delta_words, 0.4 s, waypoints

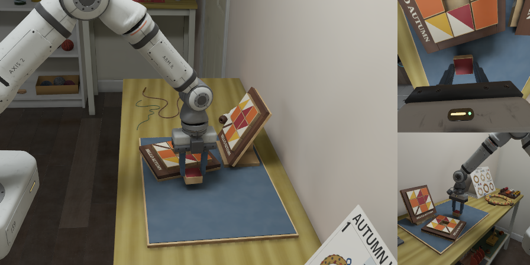R 11 715 1117, 0 100 0, 98 0 21, 45. Base. Camera 780, 2 47 88, 100 -4 0

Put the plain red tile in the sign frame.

R left 20 up 30 away 70 ccw 5 close 8 B500500500
